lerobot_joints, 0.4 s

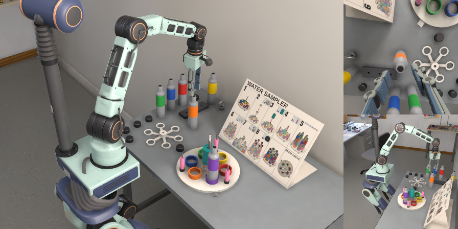R joints -22 27 -18 89 9 66 73, 543 83 221, 0 0 -100, -94 -33 0, 49. Torso joints 293. Base. Camera -561 -1100 1264, 51 62 -59, 77 -64 0
{"j1.pos": -22.4, "j2.pos": 26.8, "j3.pos": -18.0, "j4.pos": 88.9, "j5.pos": 8.5, "j6.pos": 65.8, "j7.pos": 73.2, "grip.pos": 36, "t1.pos": 292.8, "forward.pos": 0.0, "left.pos": 0.0, "turn_left.pos": 0.0}

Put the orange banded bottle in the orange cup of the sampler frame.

{"j1.pos": -22.3, "j2.pos": 27.0, "j3.pos": -17.9, "j4.pos": 89.2, "j5.pos": 8.8, "j6.pos": 65.0, "j7.pos": 73.0, "grip.pos": 36, "t1.pos": 292.8, "forward.pos": 0.0, "left.pos": -0.1, "turn_left.pos": 0.0}
